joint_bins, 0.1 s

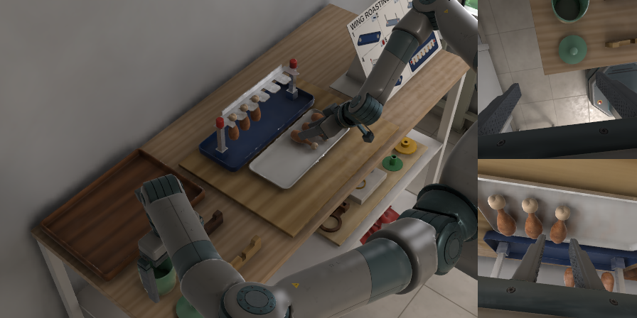R joints 95 34 -125 126 -153 73 -67, 630 -158 74, 69 0 -72, -1 100 0, 40. L joints -24 110 22 109 106 -81 26, 479 523 242, 0 0 -100, 0 -100 0, 128. Torso joints 752. Base. Camera -166 1007 1415, 47 -51 -72, -75 -66 -3

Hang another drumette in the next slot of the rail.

126 128 128 122 127 122 127 72 128 128 128 128 128 128 128 255 128 128 128 128
